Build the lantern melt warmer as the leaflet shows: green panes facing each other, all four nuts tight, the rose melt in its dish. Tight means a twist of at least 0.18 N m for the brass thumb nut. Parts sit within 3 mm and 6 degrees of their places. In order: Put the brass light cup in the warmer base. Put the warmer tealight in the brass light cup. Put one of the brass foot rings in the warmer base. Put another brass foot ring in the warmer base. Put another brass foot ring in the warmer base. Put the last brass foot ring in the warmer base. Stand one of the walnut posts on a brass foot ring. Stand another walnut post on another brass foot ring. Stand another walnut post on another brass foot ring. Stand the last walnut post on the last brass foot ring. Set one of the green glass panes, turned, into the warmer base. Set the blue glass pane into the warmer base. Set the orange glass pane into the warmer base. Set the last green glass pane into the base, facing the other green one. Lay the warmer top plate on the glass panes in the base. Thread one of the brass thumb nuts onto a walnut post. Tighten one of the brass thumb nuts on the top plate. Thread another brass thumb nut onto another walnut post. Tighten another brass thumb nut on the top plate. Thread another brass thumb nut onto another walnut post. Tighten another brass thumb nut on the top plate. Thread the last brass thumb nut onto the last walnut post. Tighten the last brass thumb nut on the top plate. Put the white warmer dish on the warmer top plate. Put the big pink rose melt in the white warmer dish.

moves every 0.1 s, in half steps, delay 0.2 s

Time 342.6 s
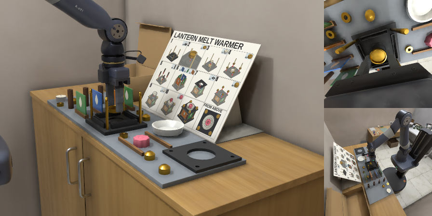C517 R467592542499600500555500416047e411477511

R499520497
R499510497500500500514
R499504497500500500511
hold
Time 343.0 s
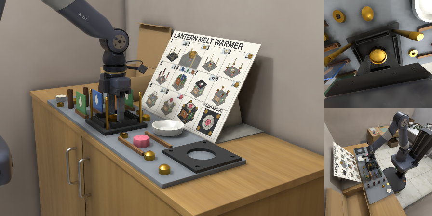C517 R467597542499600500555500416047e414479513

R498500499
hold
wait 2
R498476499
R494450504
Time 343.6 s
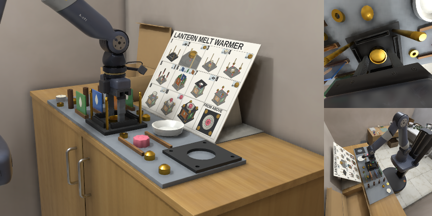C517 R467597542499600500555500416058e414479513

R477426525
R456416549500500500496
R434424574
R421444590
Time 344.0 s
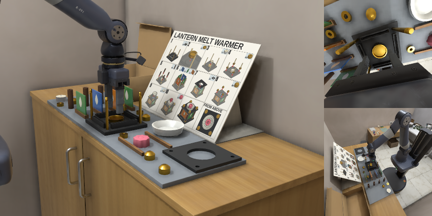C517 R464586546499600500555500416058e404474510

R412466600502500501500
R409480603
R411494603
R408502605
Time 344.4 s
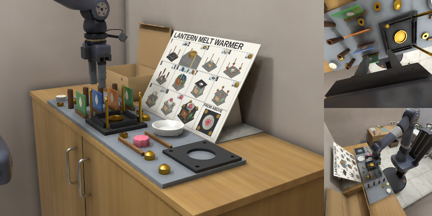C517 R446575566500600500555500416054e395472514

R408514605
R412522602
R414536601502500501500
R419548594
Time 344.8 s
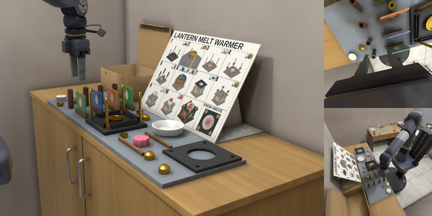C517 R427576589500600499555499416054e391475526

R440554570
R461554546
R483540521
R492526508
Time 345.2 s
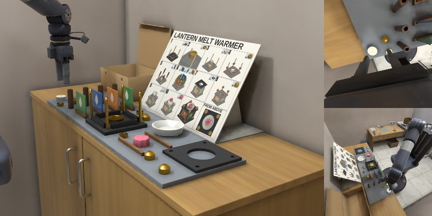C517 R412586607500600499555499416054e389482539

R497514501
hold
hold
hold
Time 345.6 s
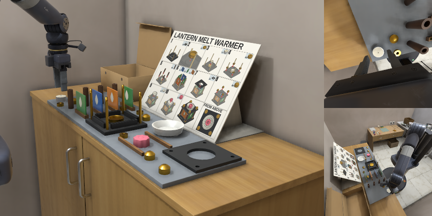C517 R410591609500600500555500416054e389484542

hold
hold
R502498496
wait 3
R499514497
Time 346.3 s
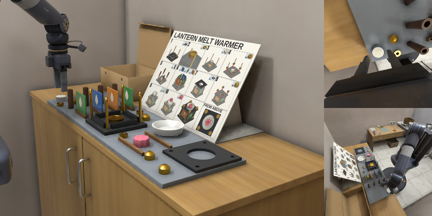C517 R410591609500600500555500416054e389484541

R497528497
R497532497
R499526497
R499518497
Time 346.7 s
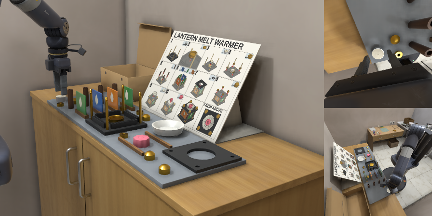C517 R410596608500600500555500416054e390485543

R499510497
R501504498
hold
hold
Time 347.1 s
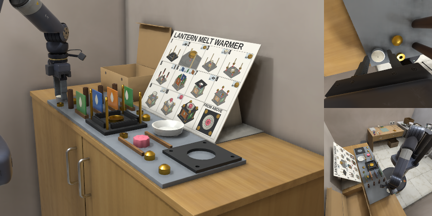C517 R410599608500600500555500416054e390486545

R499498497500500500479
hold
hold
hold
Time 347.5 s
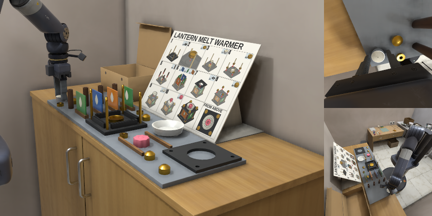C517 R410599608500600500555500416045e390487545

hold
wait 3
R502476496
R507450490
R524424469
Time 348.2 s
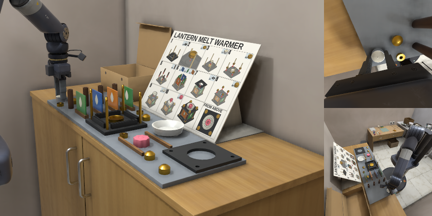C517 R410598608500600500555500416037e390486544

R544412447
R565420423
R576438406
R584456399
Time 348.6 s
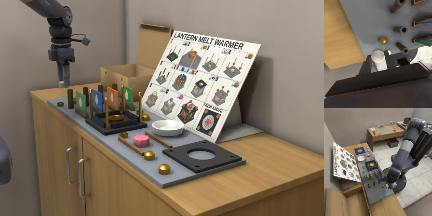C517 R417582601500600501555501416037e390480535

R587468398
R590480395
R591490393
R592502391
